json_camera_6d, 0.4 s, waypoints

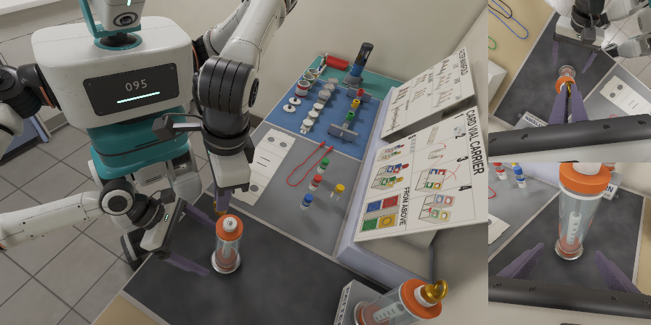R -91 219 656, 66 57 49, -13 73 -67, 110. L -45 78 503, -10 66 74, -28 -73 62, 7. Base. Camera 1514, 10 -67 -74
{"right": {"position": [-0.091, 0.219, 0.656], "rotation": [0.742, -0.376, -0.556, -0.133, 0.729, -0.672], "gripper": 0.110}, "left": {"position": [-0.045, 0.078, 0.503], "rotation": [-0.955, 0.147, -0.256, -0.279, -0.734, 0.619], "gripper": 0.007}, "base": [0.000, 0.000, 0.000]}

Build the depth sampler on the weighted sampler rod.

{"right": {"position": [-0.091, 0.219, 0.656], "rotation": [0.741, -0.376, -0.556, -0.133, 0.729, -0.671], "gripper": 0.110}, "left": {"position": [-0.035, 0.090, 0.490], "rotation": [-0.803, 0.389, -0.450, -0.589, -0.633, 0.503], "gripper": 0.000}, "base": [0.000, 0.000, 0.000]}
